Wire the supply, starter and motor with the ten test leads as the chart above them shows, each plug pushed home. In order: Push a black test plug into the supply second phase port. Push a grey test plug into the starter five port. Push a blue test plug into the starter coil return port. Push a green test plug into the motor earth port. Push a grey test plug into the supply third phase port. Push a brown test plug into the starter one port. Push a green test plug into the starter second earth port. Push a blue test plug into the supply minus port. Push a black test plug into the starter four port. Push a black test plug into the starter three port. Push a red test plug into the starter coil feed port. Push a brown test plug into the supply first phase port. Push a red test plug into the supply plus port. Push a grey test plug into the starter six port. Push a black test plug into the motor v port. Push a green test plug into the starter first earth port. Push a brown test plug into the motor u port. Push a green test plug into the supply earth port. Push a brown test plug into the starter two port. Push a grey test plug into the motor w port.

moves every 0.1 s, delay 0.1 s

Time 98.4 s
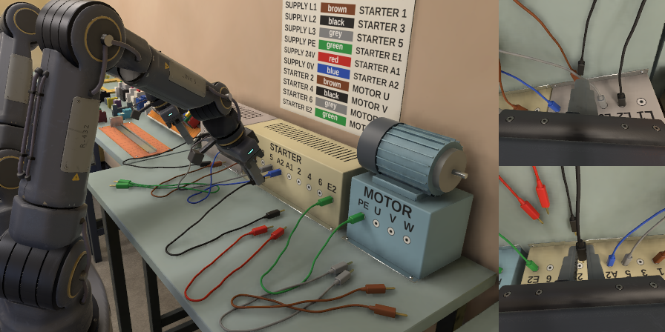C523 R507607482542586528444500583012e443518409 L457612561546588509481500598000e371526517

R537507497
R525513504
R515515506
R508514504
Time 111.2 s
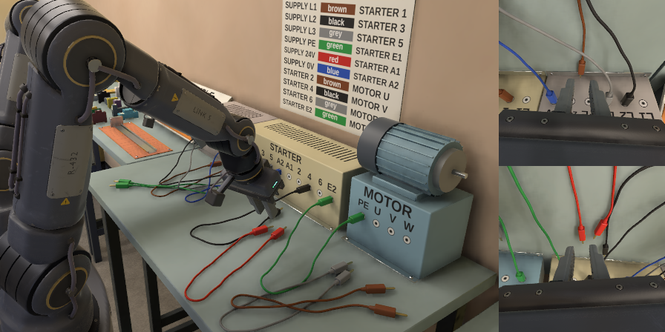C523 R508612454530587539421500561021e448518381 L465612557545586523454500589021e377524512

R509524511 L513524506
R510527512501500499500 L515527507
R509526512 L514526506
R507521509 L510521505
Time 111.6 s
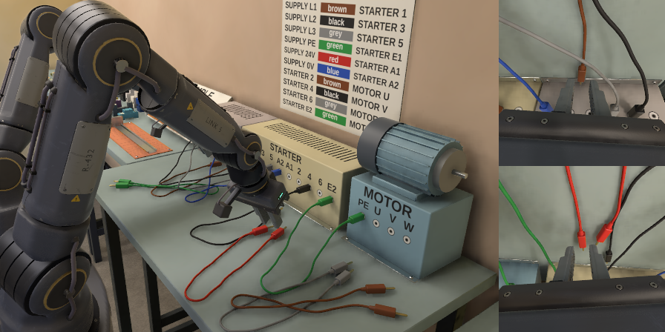C523 R512622458531587539421500561021e455520390 L470622560545586523454500589021e385528516

R504515506 L507515503500500500500
R503510504500501500479 L505510502500500500479
R501504502 L502505501
hold
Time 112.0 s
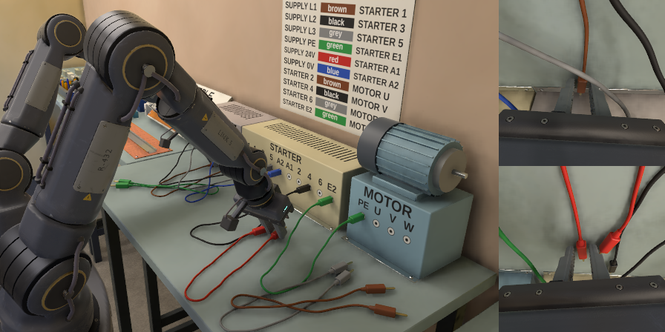C523 R514629462531587539421500562021e460523397 L474629561545587523454500589021e391532519

hold
hold
hold
L499497499
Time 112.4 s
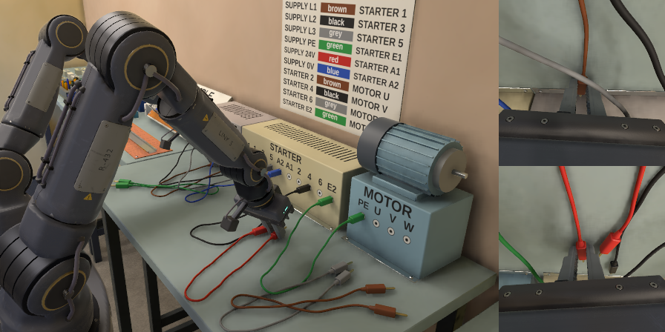C523 R515629462531587539422500562012e460523397 L474630562545586523454500589012e392532519

R498494497 L497490498
R495486494 L496481497
R491477489500502500500 L498468498
R489471486500504500500 L501457500501500499500
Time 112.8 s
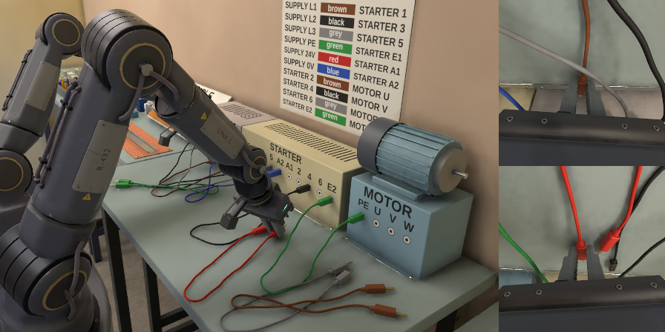C523 R514627461531587539422500562012e458522395 L474626561545586523454500589012e389531518

R487465484500505500500 L502450500503500495500
R487463486500506500500 L501447500505500490500
R489469501500506500500 L498448502509500483500
R493476519500506500500 L493451506511500480500
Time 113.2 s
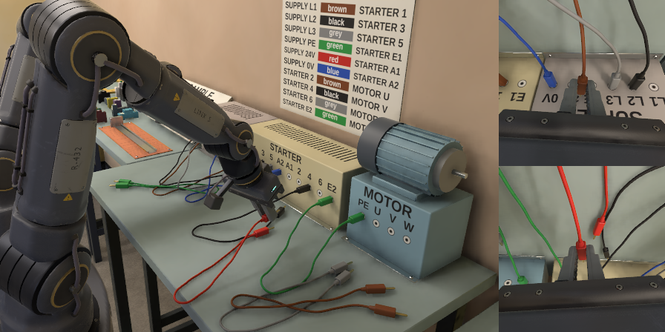C523 R509613455534586537426500567012e447517384 L474606561551582526454500589012e381525513

R498487532500506500500 L480467516507498486500
R501495540500506500500 L469482526502496495500
R501499544500506500500 L462495531499495502500
R501499543500506500500 L461503532497494506500
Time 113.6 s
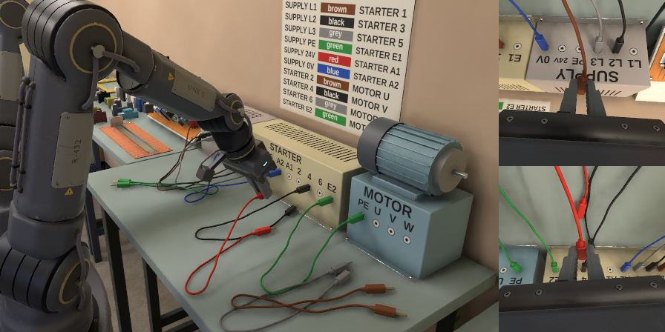C523 R508607467537587534433500574012e446516393 L467591568565567536452500587012e367521509

R502499542500506500500 L465512532495495508500
R503500542501506500500 L471521531494496510500
R506503538501505499500 L488531523492497512500
R509506533501505499500 L502536513492499513500
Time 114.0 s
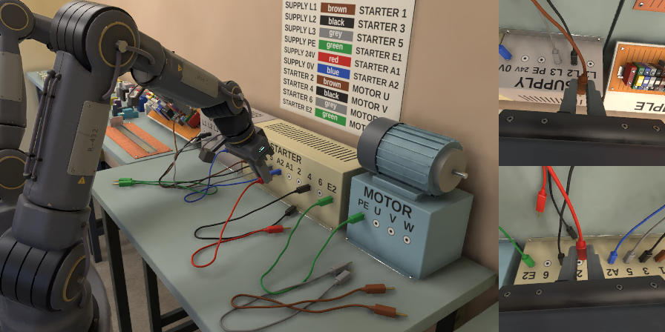C523 R509607486540587530440500580012e446520411 L452596582554576535445500584012e365523513

R513510523500504500500 L508533507494500510500
R513513512500503500500 L507525504497500506500
R509512504 L505517501
R505510502 L503513500
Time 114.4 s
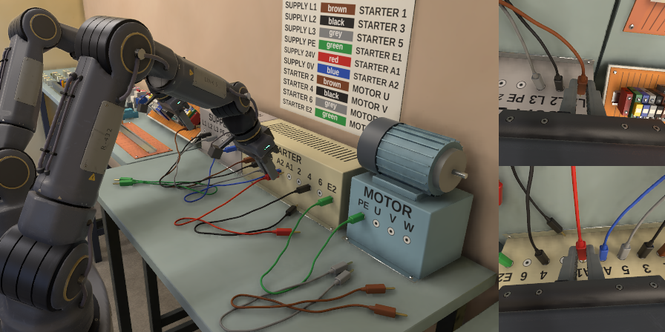C523 R514611497542587527445501583012e449525423 L454610587542586528445500583012e376529521

R502506500 L501508500
hold
hold
hold
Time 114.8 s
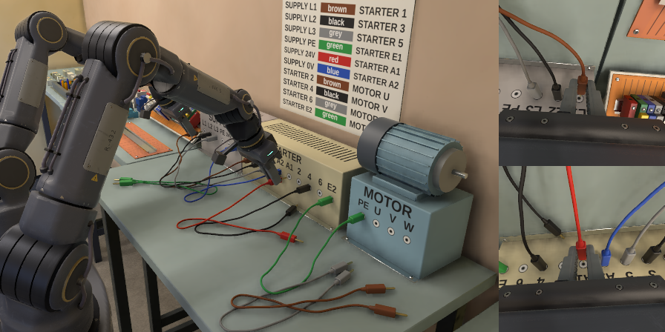C523 R515614498542587527445500583012e450527425 L455614587542586528445500583012e378531522

hold
hold
R500499499 L501498499
L501498498
R500499498
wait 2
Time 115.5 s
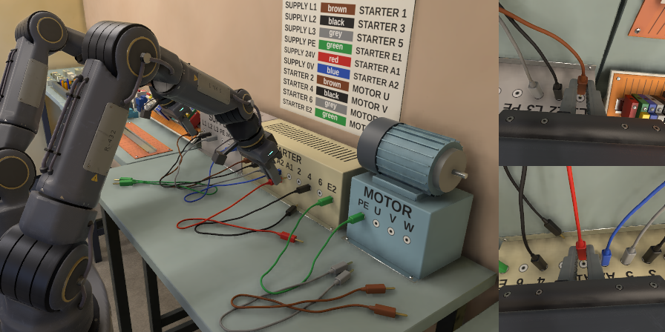C523 R515614497542587527445500583012e450527425 L455614587542586528445500583012e378531522

R500499499
R501499500 L500499500
R502499501 L502499501
R503499501 L503499501
R504499502 L505499501
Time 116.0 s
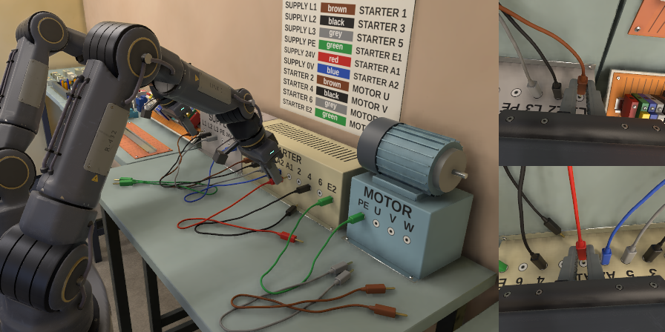C523 R516614498542587527445500583012e450527425 L456614588542586528445500583012e378531523

R506500503 L506499503
R508500504 L508499505
R510499505 L510499506
R513499508501500499500 L512499508501499499500
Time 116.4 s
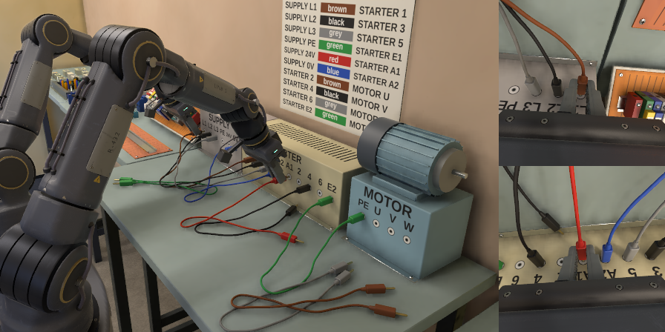C523 R518614500541587527445501583012e452528427 L458614589542587527445500583012e380532524

R516500510502500498500 L515499509501499498500
R517500510 L515499510502500497500
R518500511503500497500 L517499511
hold
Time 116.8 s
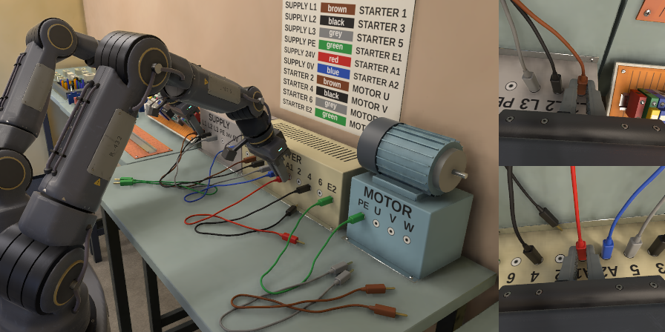C523 R521614501541587526445501584012e455531429 L461614591542587527445501583012e384535526

R511500507 L510499507502499498500
R506500503502500498500 L504499503
R502499500501500499500 L500499500501499499500
R500499498 L499499499
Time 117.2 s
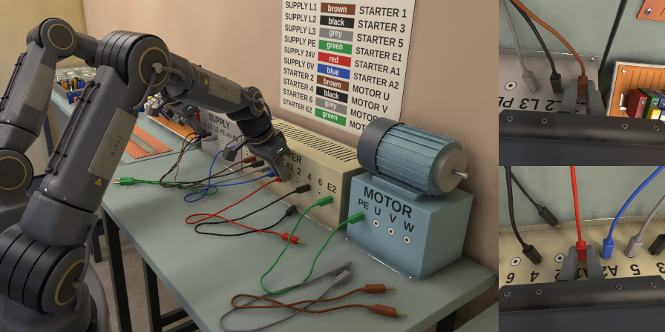C523 R521614501541587527445500584012e454531429 L461614591542587527445500583012e383535526

R500499498 L499499498500500500500
R500499498
L499499499
R500499498500500500500
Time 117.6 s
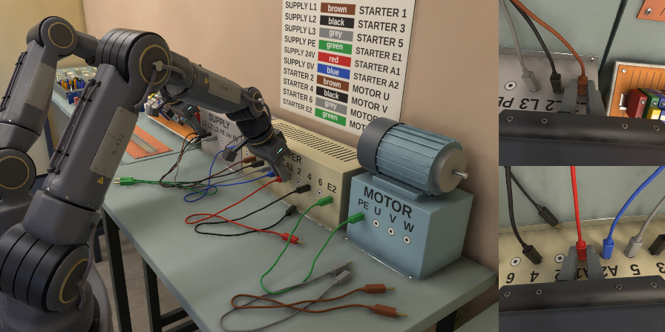C523 R521614501542587527445500583012e454530428 L461614591542587527445500583012e383534525

hold
hold
R500499498500500500510 L498499498500500500510
R499499498500500500509 L498499498500500500509
hold
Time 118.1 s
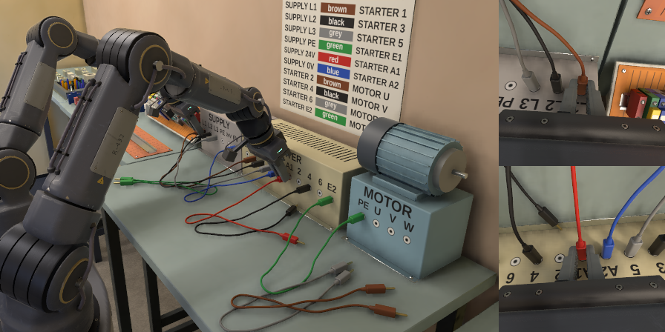C523 R521614501541587527445500583012e454530428 L461614591542587527445501583012e382534525

hold
hold
hold
R498495498 L499494497
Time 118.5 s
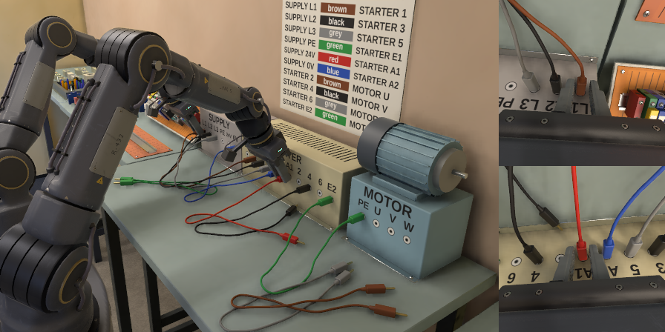C523 R520614501541587527445500583021e454530427 L460614590542587527445501583021e382534525

R494488495 L495486495
R493482485 L494480485
R495480472 L499480471500502500500
R501486459500499500500 L508485459500507500500
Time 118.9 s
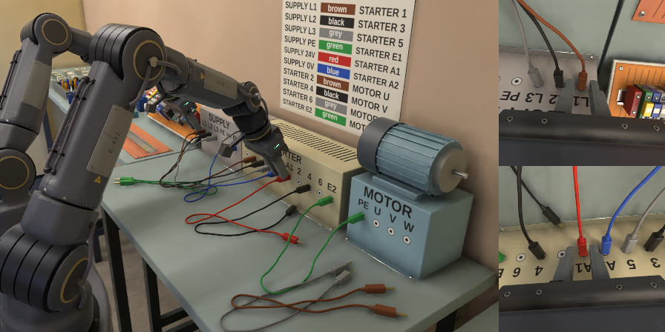C523 R518610499542587527445500583021e452527424 L459610588542587527445501583021e379531522

R507495452 L516493454501511500500
R512502449500498500479 L521500451500514500500
R512505449500498500500 L523502451500514500500
R512505448500498500500 L523502451500514500500
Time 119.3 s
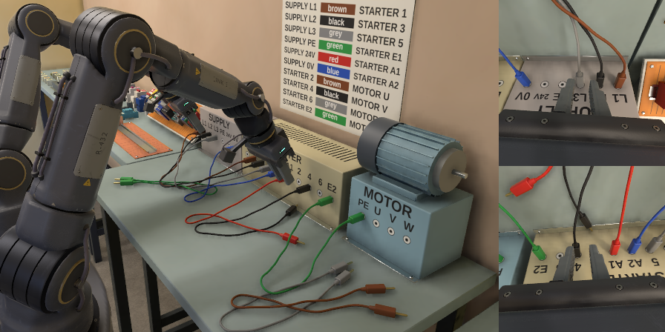C523 R521607480541587528443500582021e452521409 L464606569545587521457500590021e377526516

R511504449500498500500 L522501451500514500500
R512503449500498500500 L522502450500515500500
R512503451500498500500 L521502451500515500500
R512504450500498500500 L521502452500515500500
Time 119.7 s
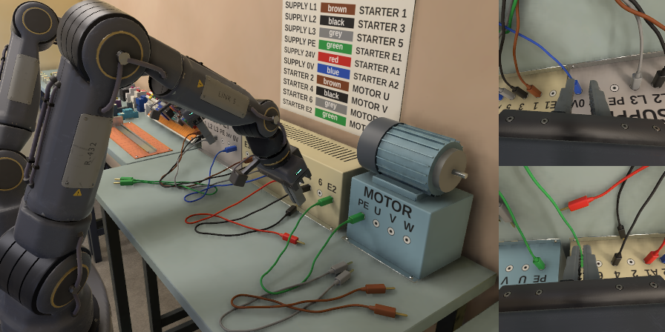C523 R526609457540587530441500580000e453519393 L474607548549587511478500597021e379525514

R511504450 L522502452500514500500
R511504451500498499500 L522501451500514500500
R510503454 L521501452500514500500
R509503460500499500500 L522502451500515500500
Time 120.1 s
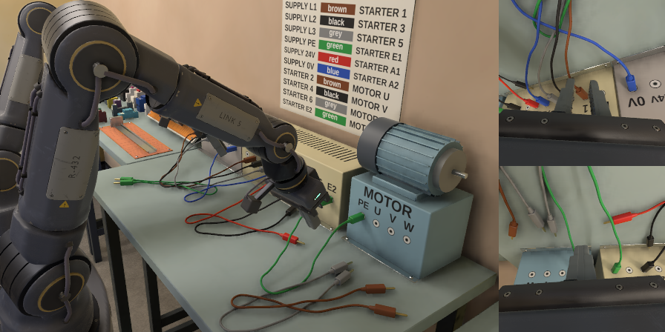C523 R531611436540586531438500579000e452519380 L484608528550587501499500600021e384526513

R506502473500499500500 L522502453500514500500e519507502
R503501484 L522502451499515500500e521508501
R501499493 L521502451499515500500e523508498
L521501451500515499500e525509495
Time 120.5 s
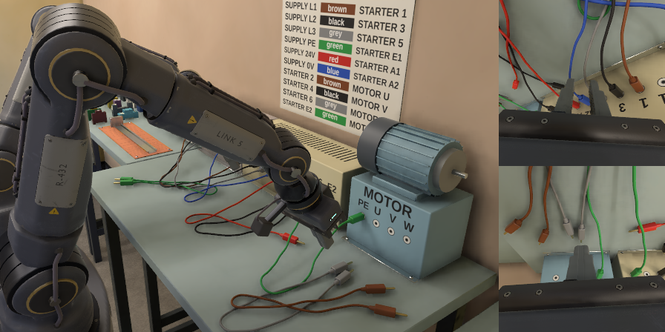C523 R534612424540586532437500578000e452520375 L493610507548587490520500598021e392528512

L521502452500514499500e527510494
L521502452500514500500e528511493
L522502451500515500500
L521501453500514500500
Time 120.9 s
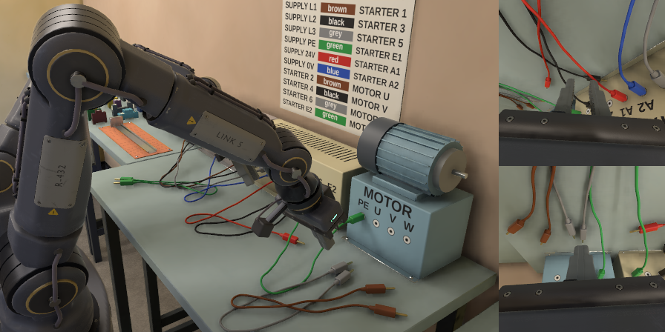C523 R534612423540586532437500578000e451520374 L503611486545587480541500591021e404532509

L519501455500513499500
L515501464500511499500
L511501473500508500500
L506500485500504500500
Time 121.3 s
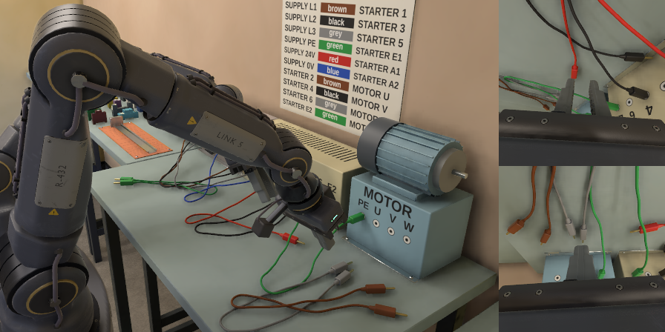C523 R534612423540586532437500578000e451520375 L511612467541587471558499581021e415538505

L502499494
hold
hold
hold
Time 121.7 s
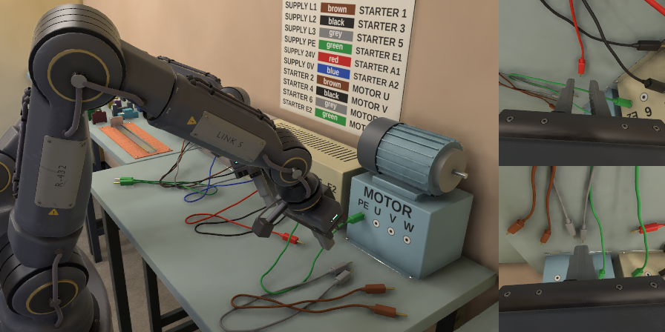C523 R534612423540586532437500578000e451520375 L513612463540587470561499579021e418539503

hold
R498499501 L498499501
L497500502
R498499501
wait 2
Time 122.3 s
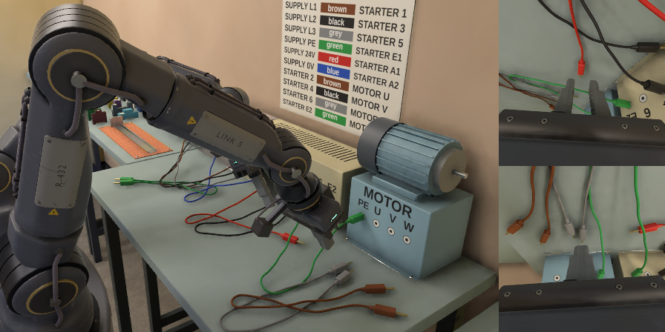C523 R534612423540586532437500578000e451520375 L513612463540587470561500579021e418539503

R499499500500500500521 L501502499
R500499501 L502505498
R506497507500504500500 L504510496
R513498514500508500500 L505513495
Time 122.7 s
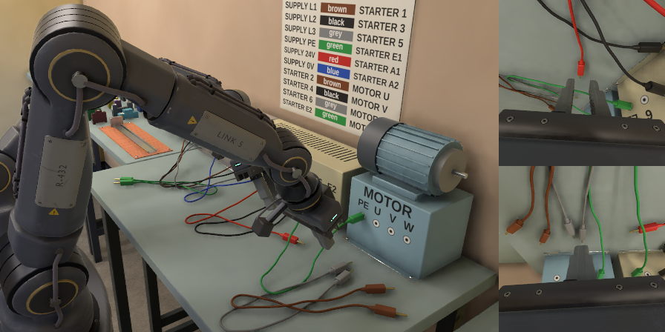C523 R535612424540586531438500578000e452520375 L514614463540587470561499579021e419540503

R519511518500507500500 L506517494
R522526517500505500500 L507517494
R520532514 L508516493500499500500
R515530511 L506514494
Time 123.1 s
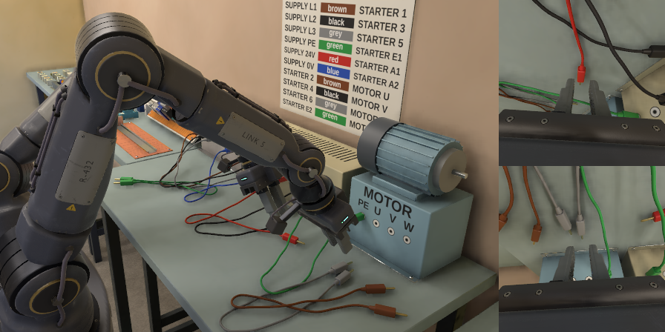C523 R543619431542587527445500584021e460522384 L517621460539587470561500579021e423543501

R511523508 L504512495
R506518505 L504511496
R497510499 L504509497
R488504493 L502507498
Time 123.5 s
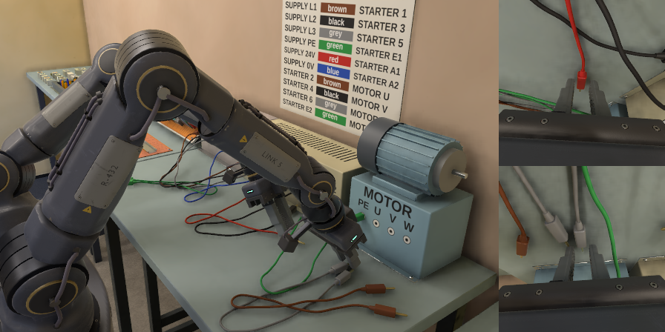C523 R548629434542586527445500584021e469528390 L520627458540587470560500580021e427547499

R484500490 L501505498
R485499491 L501504498500500500500
R490499495
hold
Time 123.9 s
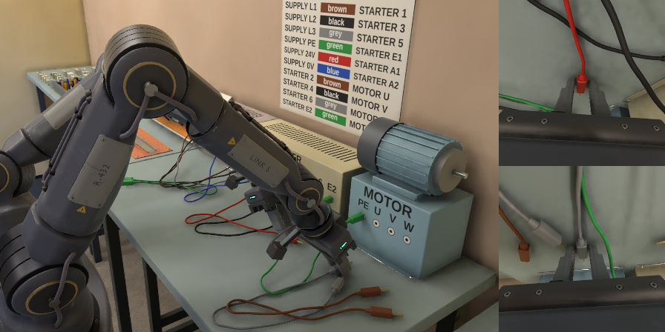C523 R542629430542586528445500584021e466526387 L521629457539587471560500580021e429548499

R499499500
R499498500500500500479 L499499500500500500479
hold
R499499500
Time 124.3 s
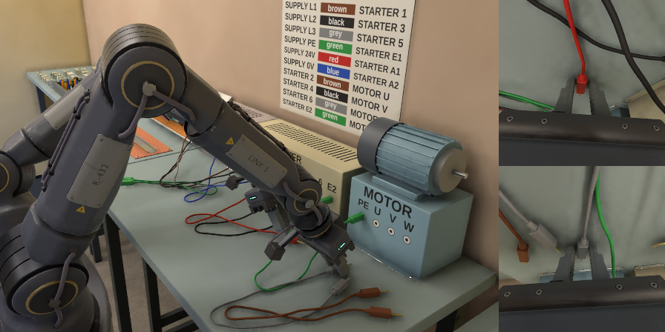C523 R542629430542586528445500584021e466526387 L521629457539587471560500580021e429549498

hold
hold
hold
R499498500 L498498501
R497495499 L493492505
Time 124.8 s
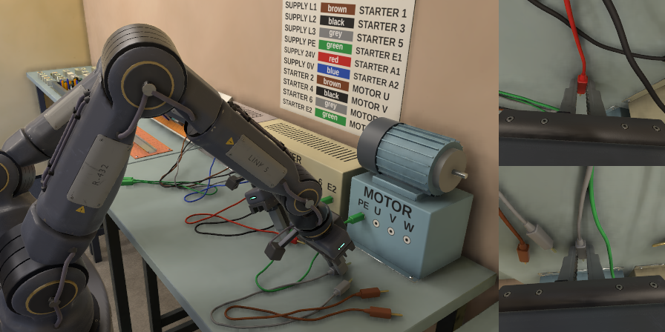C523 R542629430542586528445500584013e466526387 L521629457539587471560500580012e429549498

R494490497 L488484509500498500500
R490483495 L483471512500493500500
R488478494 L479460514500488500500
R486473493 L477457518500486500500
